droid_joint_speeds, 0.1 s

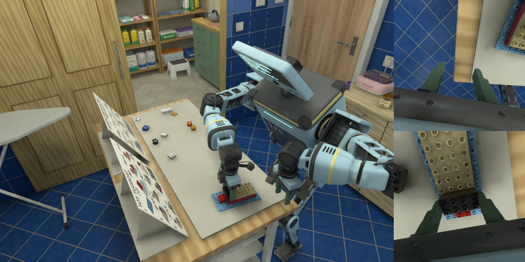R joints 129 -4 -100 70 -78 83 88, 513 87 901, 0 0 -100, 24 97 0, 62. L joints 150 60 -112 132 -77 84 55, 381 252 943, 1 0 -100, -25 -97 0, 51. Torso joints 363. Base. Camera 1001 691 1764, -41 -70 -58, -84 53 -5

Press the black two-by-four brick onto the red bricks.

[0.01, 0.09, 0.00, 0.14, -0.02, -0.04, 0.07, 0.52, 0.01, -0.01, 0.01, 0.01, 0.01, 0.00, 0.02, 0.54, 0.000, 0.000, 0.000, 0.00]
